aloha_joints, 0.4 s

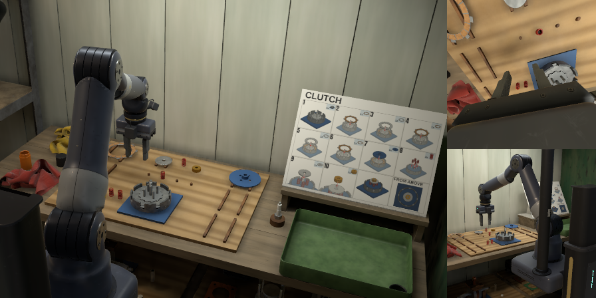R joints -11 38 76 -1 65 10, 552 89 119, 1 -1 -100, 1 -100 1, 48. Torso joints 448. Base. Camera -720 -532 938, 84 23 -49, 29 -95 6
[-0.184, 0.670, 1.320, -0.013, 1.143, 0.183, 0.43, 0.448, 0.000, 0.000, 0.000]

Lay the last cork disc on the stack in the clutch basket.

[-0.271, 0.915, 0.952, -0.001, 1.264, 0.267, 0.43, 0.448, 0.000, 0.000, 0.000]
